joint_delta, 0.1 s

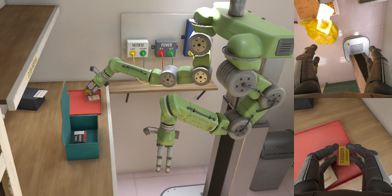R joints 26 -10 72 37 22 -66 102, 636 -454 31, 63 -25 -74, -36 -93 1, 17, tips 18 -17 144, 18 15 144, -18 24 147, -18 -24 146. L joints 3 -63 87 94 114 157 -171, 330 201 64, 4 -3 -100, -20 -98 2, 126, tips 18 74 147, 18 -74 147, -18 -74 147, -18 74 147. Torso joints 691. Base. Camera 577 1055 851, -17 -85 -50, -99 16 5

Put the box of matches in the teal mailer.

R493487526509504476515499t500500500i500500500m500490497r500509497 L500499500501500500500500 B500500500
